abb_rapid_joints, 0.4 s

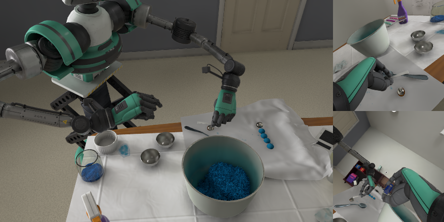R joints 59 102 -67 127 34 28 48, 468 -220 235, 51 60 -61, 40 46 79, 17, tips 15 24 125, 15 69 126, 6 44 74, -10 40 66, -21 39 60. L joints 85 15 -77 52 107 -64 -41, 605 -23 64, -21 -10 -97, -31 95 -3, 0, tips 15 -39 124, 16 -55 125, 6 -44 67, -10 -40 59, -21 -40 54. Torso joints 188. Camera 805 -731 763, -38 65 -66, 89 46 -5
T_ROB_R: MoveAbsJ [59.3,101.6,-66.6,126.8,33.5,28.0,48.5], vmax, fine, tool0;
T_ROB_R: g_MoveTo 17.4;
T_ROB_R: Set_thumb [15.0,24.1,124.6];
T_ROB_R: Set_index [14.9,69.4,125.8];
T_ROB_R: Set_middle [6.3,43.5,74.2];
T_ROB_R: Set_ring [-10.0,40.3,66.4];
T_ROB_R: Set_little [-21.4,39.0,59.9];
T_ROB_L: MoveAbsJ [84.6,14.7,-76.8,51.6,107.4,-64.3,-41.3], vmax, fine, tool0;
T_ROB_L: g_MoveTo 0.0;
T_ROB_L: Set_thumb [14.8,-39.1,124.1];
T_ROB_L: Set_index [16.5,-55.4,125.3];
T_ROB_L: Set_middle [6.4,-43.9,66.7];
T_ROB_L: Set_ring [-9.8,-40.1,59.1];
T_ROB_L: Set_little [-21.2,-39.7,53.8];
Set_torso [188.2];

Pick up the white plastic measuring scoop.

T_ROB_R: MoveAbsJ [59.3,101.7,-66.4,126.9,33.5,28.0,48.7], vmax, fine, tool0;
T_ROB_R: Set_thumb [15.0,23.7,124.2];
T_ROB_R: Set_index [14.4,69.7,125.2];
T_ROB_R: Set_middle [6.0,43.5,74.8];
T_ROB_R: Set_ring [-10.0,40.3,66.9];
T_ROB_R: Set_little [-21.1,39.7,59.5];
T_ROB_L: MoveAbsJ [84.3,16.8,-76.4,58.6,111.6,-59.9,-23.3], vmax, fine, tool0;
T_ROB_L: Set_thumb [16.1,-49.9,120.6];
T_ROB_L: Set_index [18.0,-45.6,121.9];
T_ROB_L: Set_middle [6.4,-44.4,64.0];
T_ROB_L: Set_ring [-9.8,-41.6,56.5];
T_ROB_L: Set_little [-21.1,-40.6,52.1];
Set_torso [187.3];
